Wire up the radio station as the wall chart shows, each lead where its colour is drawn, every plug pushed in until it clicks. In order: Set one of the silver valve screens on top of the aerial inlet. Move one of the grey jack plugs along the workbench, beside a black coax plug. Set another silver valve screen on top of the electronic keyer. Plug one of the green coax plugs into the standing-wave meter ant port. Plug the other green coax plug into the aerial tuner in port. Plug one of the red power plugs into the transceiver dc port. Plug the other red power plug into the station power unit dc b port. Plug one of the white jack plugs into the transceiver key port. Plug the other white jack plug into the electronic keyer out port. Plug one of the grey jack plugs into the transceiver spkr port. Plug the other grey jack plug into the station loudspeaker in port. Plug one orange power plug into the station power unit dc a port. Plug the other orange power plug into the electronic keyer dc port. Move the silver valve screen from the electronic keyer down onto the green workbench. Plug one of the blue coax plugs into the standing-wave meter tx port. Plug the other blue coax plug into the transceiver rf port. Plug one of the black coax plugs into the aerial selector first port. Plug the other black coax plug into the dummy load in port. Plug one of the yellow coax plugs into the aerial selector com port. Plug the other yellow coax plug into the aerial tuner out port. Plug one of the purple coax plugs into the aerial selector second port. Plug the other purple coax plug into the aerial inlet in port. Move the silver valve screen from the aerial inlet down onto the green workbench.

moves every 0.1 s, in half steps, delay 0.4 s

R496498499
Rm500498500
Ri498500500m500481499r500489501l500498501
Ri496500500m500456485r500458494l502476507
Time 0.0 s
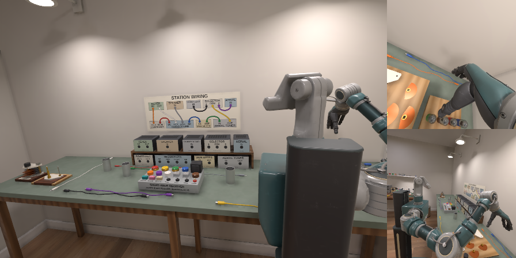C513 R681567490499600500538500592096t515488623i521606624m504606625r487607622l472604602e687568403

Ri495500500m502445462r502437467l506446496
Rm502459456r503449447l507439468
Ri498500500m502482469r502477457l505461455
Rl501489465
Rm500499494r500500496l500500486
Rm500500495r500500498l500502495
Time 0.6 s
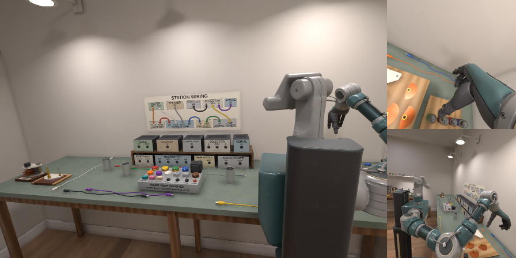C513 R681567490499600500538500592076t515488623i517605624m505553599r488550603l476563606e686568403

R498496499r500500498l500501497
R498488499r500500498e500490500
R496476499r500500498l501500498e500480500
R496466499r500500498e501468498
R496458499e499462502
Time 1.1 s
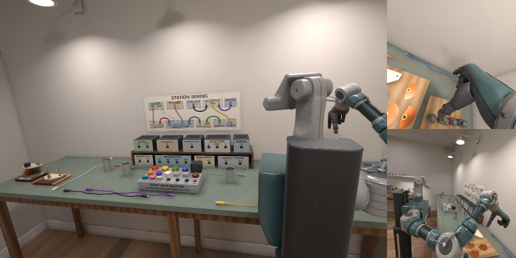C513 R681567490499600500538500592072t515488623i515605624m506543575r490540570l478539562e686568403

R497448497r500501499e499454504
R496444499r500501499e499450504
R496446499e500450500
R496450499e500452500
R496452499e500454500
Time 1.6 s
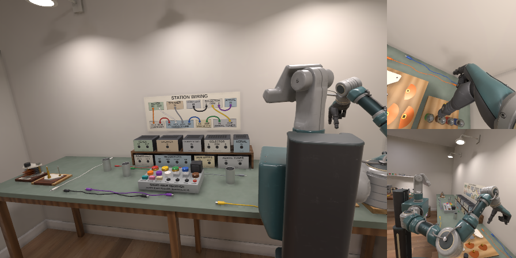C513 R682559490499600500538500592072t515488623i515605624m506543574r490539567l479539560e686562403

R498452499e500456500
R498452499e500456500
R496452499e500456500
R496454499e500456500
R496454499e500456500
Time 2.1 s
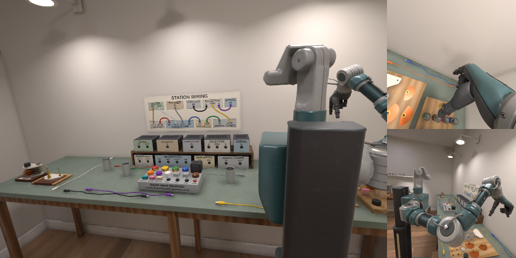C513 R681546490499600500538500592072t515488623i515605624m506543574r490540566l479539560e686549403

R496454499e500456500
R496454499e500456500
R497456497e501458498
R497460497e501462498
R496464499e500468500
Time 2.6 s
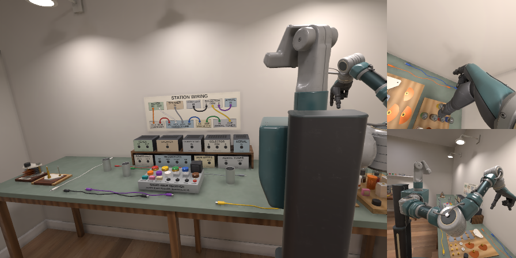C513 R682535490499600500538500592072t515488623i515605624m506543574r490540566l479539560e686537403

R496460499e499464502
R496458499e500460500
R496460499e500462500
R496464499e500466500
R496470499e503470499
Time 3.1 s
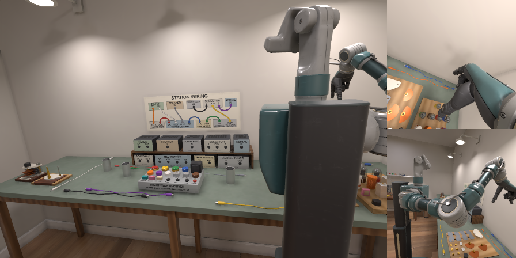C513 R682524490499600500538500592072t515488623i515605624m506543574r490540566l479539560e686527403

R496480499e503476497
hold
hold
hold
hold
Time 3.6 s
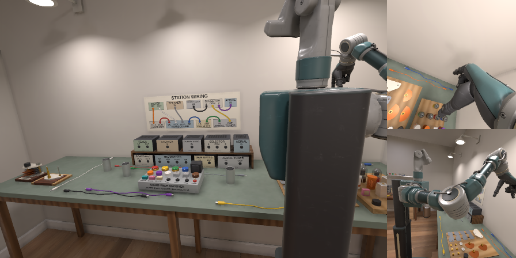C513 R681515490499600500538500592072t515488623i515605624m506543574r490540566l479539560e686518403

R492500497
R473518497t500506501i500495501
R452542498t500511501i500489501
R432560499t500512501i500488501
R423570501t500510499i500490498
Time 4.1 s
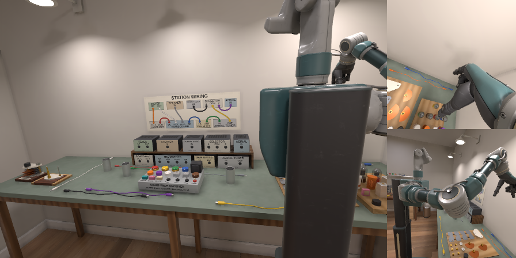C513 R682515490499600500538500592072t515488623i515605624m506543574r490540566l479539560e687516402

R418574499t500505500i500494497
R418576499t500504498
R418574499501500498500t500505500i500496501r500500499
R418574499t500509500i500492501m500500498r500500498l500500498
R418574497t500500499i499500500m500500501r500500499l500499500
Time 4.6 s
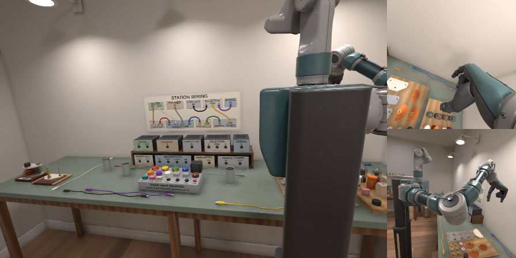C513 R668529490499600500538500592050t515502624i516590624m506543574r490540566l479539560e687523403

R420574497t499498498m500500501r500500501l500500501e484532516
R420574499t498496498r500500501l500500501
R420574499
R418576499
R418574499
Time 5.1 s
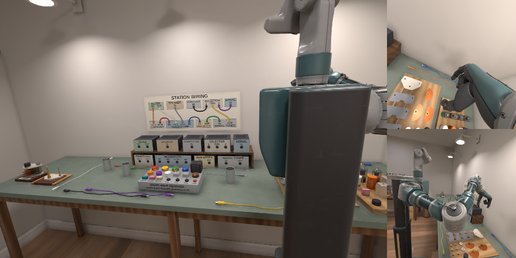C513 R647548489500600500538500592041t515508623i515585623m506543574r490540565l479539559e684534406

R418574499
R420574497
R420574497501500498500
R420574497
R420576499e453536524
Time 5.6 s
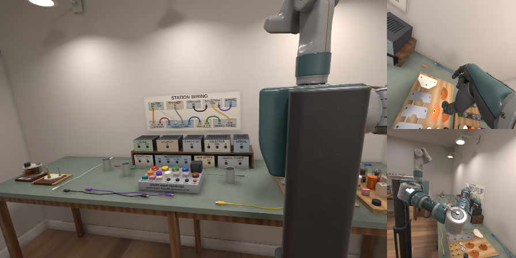C513 R627567489500600500538500592045t513505621i515588623m506543574r490540566l479539560e677544412

R420574499
R424570499
R431564497
R444552497
R458540498
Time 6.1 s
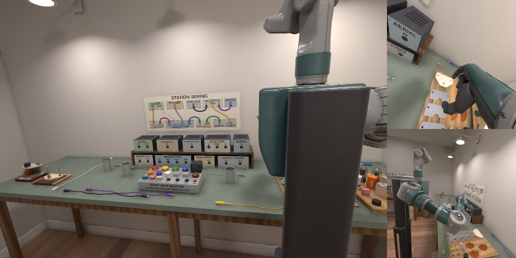C513 R607587489500600500538500592045t513505621i515588623m506543574r490540566l479539560e666554418

R477520500
R490508499
hold
hold
hold
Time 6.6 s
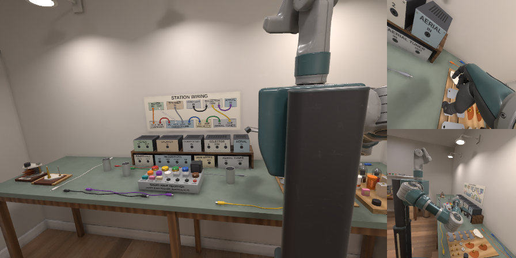C513 R593600488500600500539500592045t513505621i515588623m506543574r490540566l479539560e655563422

hold
R496498499
hold
R496498499
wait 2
B499504503
B494515512
B488530525
B482544538
B479552544
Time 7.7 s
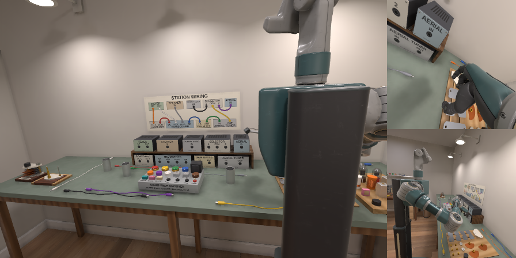C513 R593601488500600500539500592045t513505621i515588623m506543574r490540566l479539560e654563422

B478553544
B481546539
B486534529
B493517516
hold
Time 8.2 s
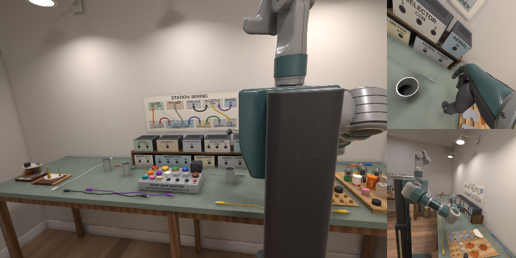C513 R557601490500600500528500596045t513505621i515588623m506543574r490540566l479539560e622563432

hold
hold
hold
hold
R492498497
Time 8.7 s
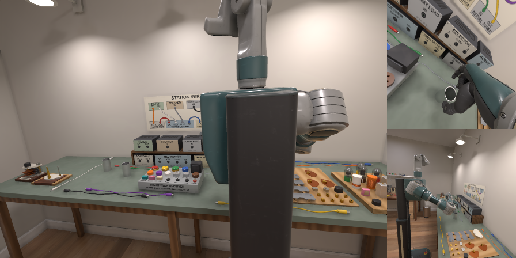C513 R534601488500600500521500598045t513505621i515588623m506543574r490540566l479539559e608563434

hold
hold
hold
R519512500
R540524501500498500500
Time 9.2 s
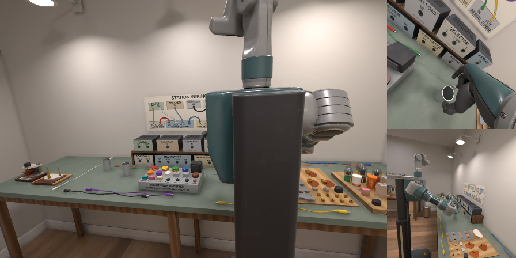C513 R536601488500600500521500598045t513505621i515588623m506543574r490540566l479539560e609563434

R548530502500496500500
R539522503
R521512501
hold
hold
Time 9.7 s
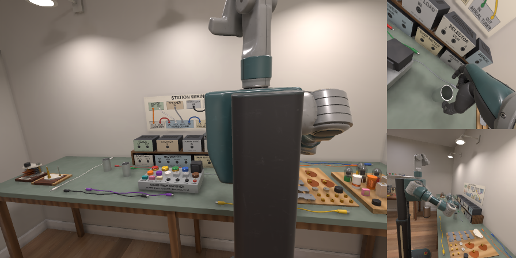C513 R540603489500600500521500598045t513505621i515588623m506543574r490540566l479539560e612564432

hold
hold
R499522497
R497544497
R497558497e497518490
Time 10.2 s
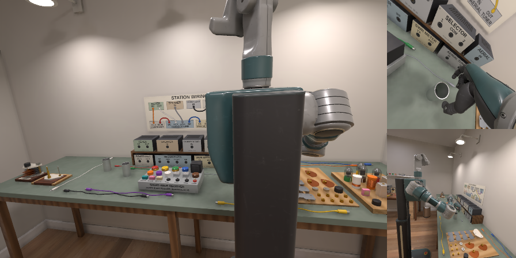C513 R546606489500600500519500598045t513505621i515588623m506543574r490540566l479539560e616565430

R497556497
R499546497
R499534497
R498516499
hold
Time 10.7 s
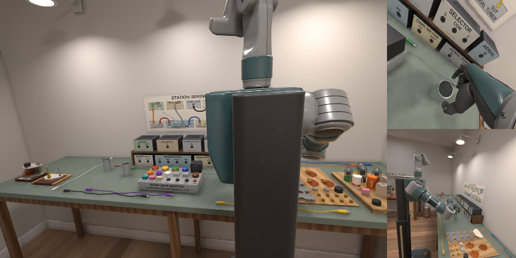C513 R545613489500600500519500598045t513505621i515588623m506543574r490540566l479539559e616568428

hold
hold
Rt501504495i500495492
Rt501506491
Rt501505491i500496492
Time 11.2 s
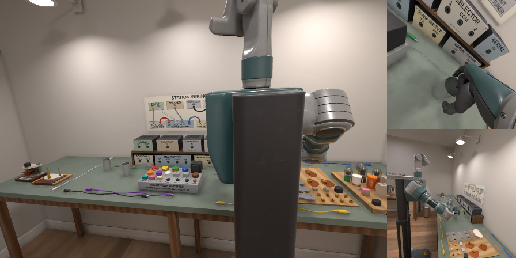C513 R545620489500600500519500598045t513505621i515588623m506543574r490540566l479539559e615570427

Rt501505492i501496493
Rt501505493i501496493
Rt501505495i501496495
Rt500499500i501496498
Ri501496499
Rt500502500i500499500
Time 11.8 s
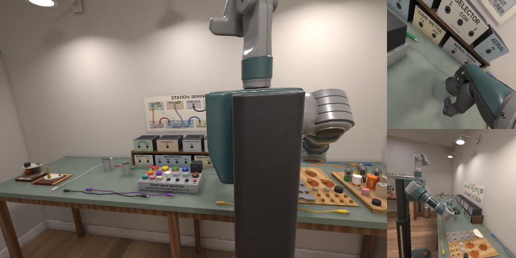C513 R545620489500600501519500598034t515513610i515580611m506543574r490540566l479539559e615570427

Rt501506498i500497499m500500498r500500498l500500498
Rt501509497i501495498m500500497r500500497l501500497
Rr500500497
Ri501494498m500500497r500500497l501501497
Rm500500497r500500497
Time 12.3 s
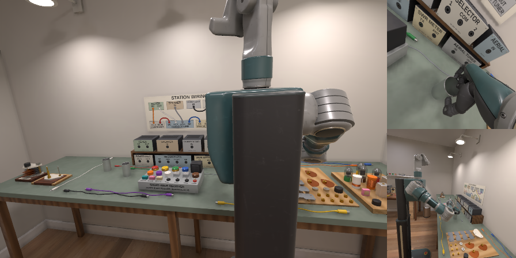C513 R545620489500600500519500598031t515514609i516577608m506543574r490540566l479539559e615570427

Rm500500497r500500497l500500498
Rm500500497r500500497l500500498
hold
R496490499m500500497r500501497l500501498
R496470499499500497500
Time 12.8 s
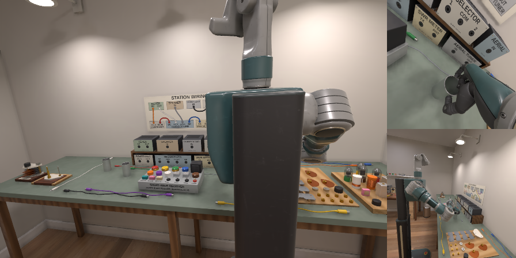C513 R545621489500600500520500598028t516517607i516576607m506544569r490540561l479540555e616570427

R496444499m500500497l500501498
R496426499
R497414497m500501498r500501499l500501499e508462520
R498402499e507456524
R496396499e503452527
R494394498t499506498r499501499
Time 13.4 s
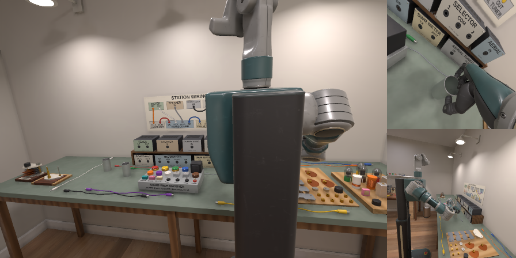C513 R545615489501600500520500598028t516517607i516577607m506544565r490541557l478541552e615568428

R494392498
R496392499
R501400504
R507416515500500500500e498452518
R516442538e504458512
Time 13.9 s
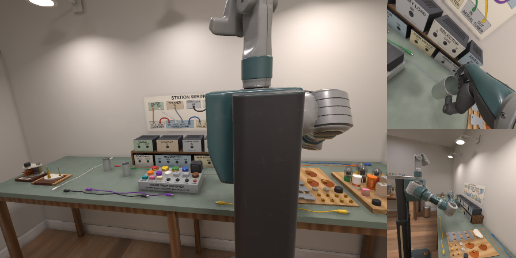C513 R545591489501600500519500598029t516517607i516577607m506545563r490542556l478542551e616558434

R531470564
R540490584
R546498593
R546500593
R546498593
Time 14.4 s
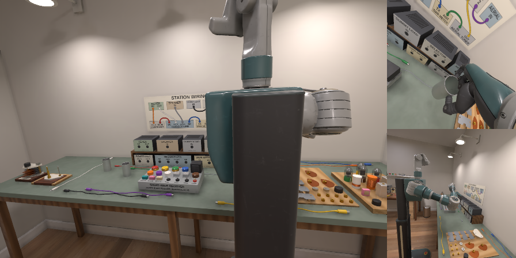C513 R547568493501600500519500598029t516517607i516577607m506545563r490542556l478542551e615546439

R545498594
R545498594e478474515
R543500589e472470518
R540498584
R534502571
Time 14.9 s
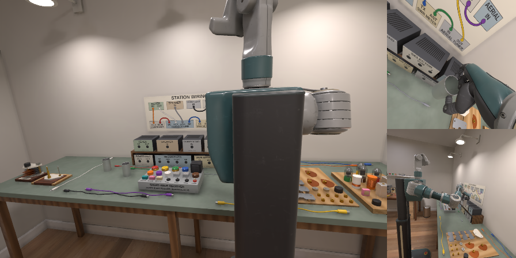C513 R559567516501600499519501598029t516517607i516577607m506545563r490542556l478542551e615542440

R527504561
R519510543
R510516525
R505518510
hold
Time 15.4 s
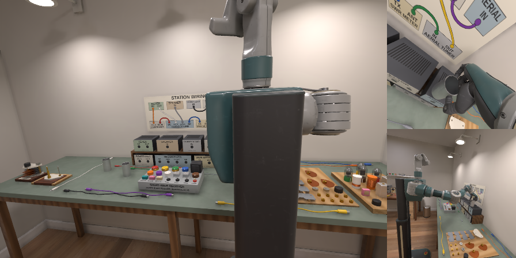C513 R570567539500600499519501598029t516517607i516577607m506545563r490542556l478542551e607535445

hold
hold
hold
hold
Rt500504499i501495498r500501500
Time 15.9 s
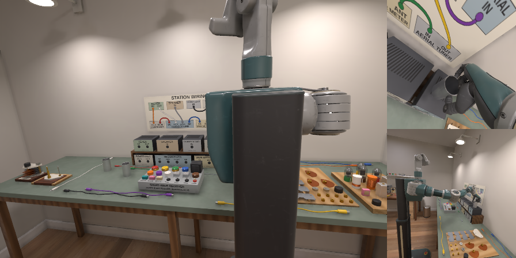C513 R573571546501600500519500598029t516517607i516577607m506545563r490542556l478542551e603535446

Rt500501500i500498500r500501500
Rt500499500i500501500r500499500
Rt500499500r500499500
Rt500498501i500502502
Rt499497502i499502504
Rt499494507i499505509m500500502r500500501l500499501
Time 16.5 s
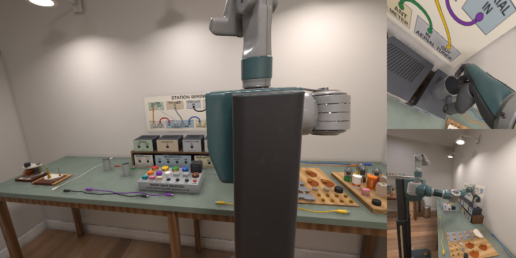C513 R573571546501600500519500598030t516516608i516578608m506545563r490543556l478542551e603535446

Rt499491511i499509513m500499505r500498503l500500503
Rt500493511i500507510m500498507r500499506l500499504
Rm500499507r500499504l501497504
Rm500500506r500500503l501498505
Rr500500502
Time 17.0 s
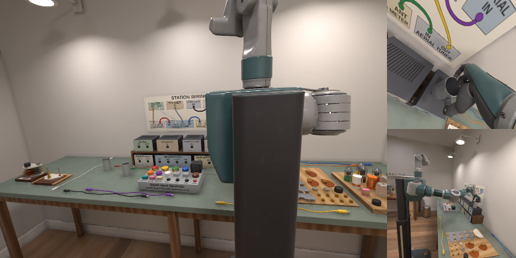C513 R573571546501600500519500598038t515511612i515583615m506545564r490542557l478541552e603535446

Rr500500502
Rr500500502l500500502
Rt499500500r500500502
Rr500500502
Rt499500500
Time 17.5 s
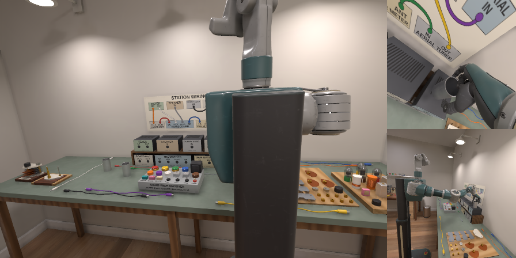C513 R573571546501600500519500598045t515506622i515589623m506544574r490540563l478539558e603535446

R497496497r500500501
R497480497
R497460497
R497448497
R497452497
R497470497
R497488497
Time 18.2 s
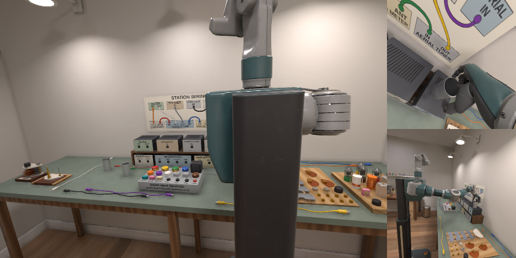C513 R573568546501600500519500598045t514506622i515589623m506544574r490540566l478539560e603534446

hold
hold
R519488481499510502500t501501498i500497496
R544480465501524504500t501505492i500491487
R571490449504540508500t502512485i501488486
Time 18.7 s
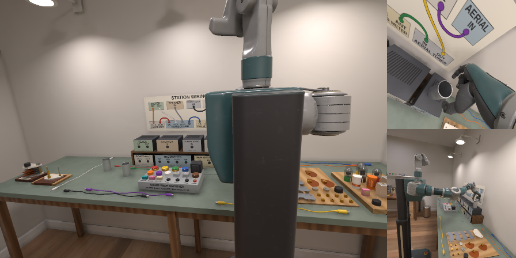C513 R573560546501600500519500598045t514506622i515589623m506544574r490540566l478539560e602530447

R583510438505552510500t501512487i501490490e577528468
R589526434505560510500t501510493i501490497e574530465
R588530436506560508500t501508498i501494499e567532460
R585534434506560508500t501503500i501495500e559536459
R585534434507560509500e555534458
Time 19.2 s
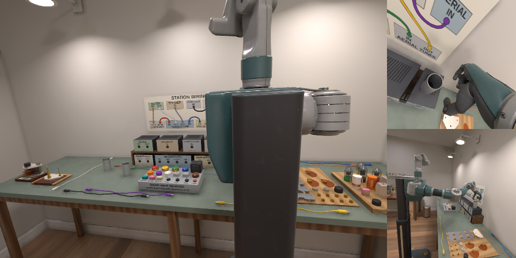C513 R583558538497600502538500592030t516515611i516577609m506544574r490540566l478539560e610532444

R587532435508560507500t500500499
R588532436509560505500t500501500
R586532437509562505500t500500499i500498499
R584534436509562503500t500502499i500496498m500500498r500500498l501500498
R584532436510560501500t500501500i500499500m500500501r500500501l501500500
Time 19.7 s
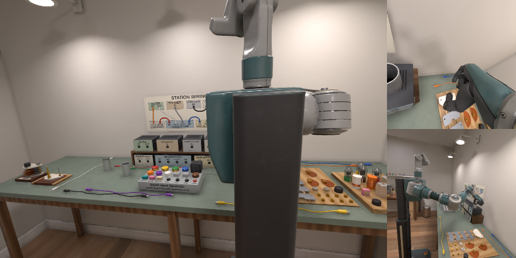C513 R606566523492599511580500560018t517523607i517569608m506544574r490540566l478539560e629540433

R584532436510560501500t500502501i500502501m500500501r500500501e532522458
R586532437511560500500r500500501l500500501e529518459
R584532436511560500500
R584532436510560497500
R584530436510560495500e523508466
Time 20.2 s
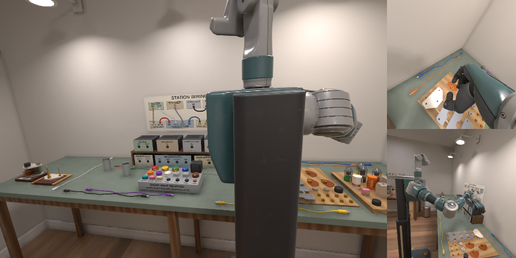C513 R629574507498597523599500511015t517525606i517566607m506544573r490540566l479539559e639549422

R585532439510560495500e531486466
R587530440511560493500e534468470
R585530439509560493500e528468476
R583530438509560493500e521478478
R580528441507558492500e514484486
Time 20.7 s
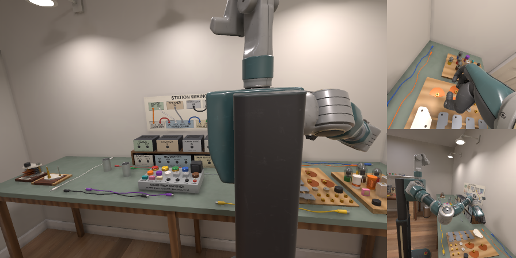C513 R652583492514594530591500459015t517526607i517569608m506544574r490540566l479539560e646553411

R574526446505552491500e510490491
R560520456505542493500e505494498
R544516467504532495500
R522506480501518496500
hold
